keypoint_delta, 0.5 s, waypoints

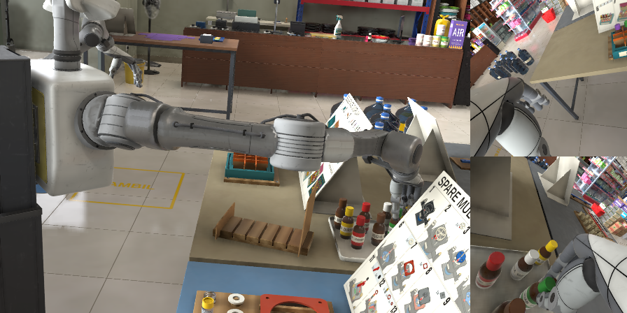R 477 565 1301, 0 100 0, 60 0 80, 7, tips 16 35 135, 17 68 136, 7 47 80, -11 43 71. L -377 409 1942, 0 100 0, -79 0 -61, 104, tips 9 10 133, 25 -112 135, 7 -113 135, -11 -113 131. Base. Camera 655, 2 32 95, 100 -7 0

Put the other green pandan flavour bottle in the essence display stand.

R482421504504500506496500495t501517495i502485495m500500494r500500495 L500500500499500500499500500 B500500500
